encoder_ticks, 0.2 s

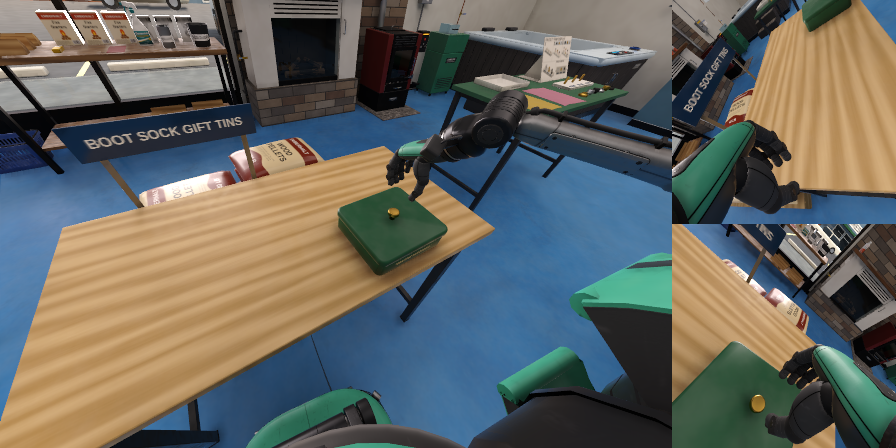R joints 84 94 -74 126 75 -56 26, 459 -336 176, 4 -2 -100, 98 19 3, 48, tips 15 15 124, 21 78 125, 4 79 125, -12 79 122, -27 81 109. L joints 14 97 -17 94 131 -59 -66, 446 436 131, 1 0 -100, -57 82 -1, 28, tips 15 -25 124, 21 -68 125, 4 -68 125, -13 -69 122, -27 -71 109. Torso joints 235. Base. Camera 137 -31 486, 62 -28 -73, -36 -93 5
2999,3120,1210,3479,2902,1414,2341,48,15,15,124,21,78,125,4,79,125,-12,79,122,-27,81,109,2212,3152,1853,3117,3533,1372,1296,28,15,-25,124,21,-68,125,4,-68,125,-13,-69,122,-27,-71,109,235,0,0,2048

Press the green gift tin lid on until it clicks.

done
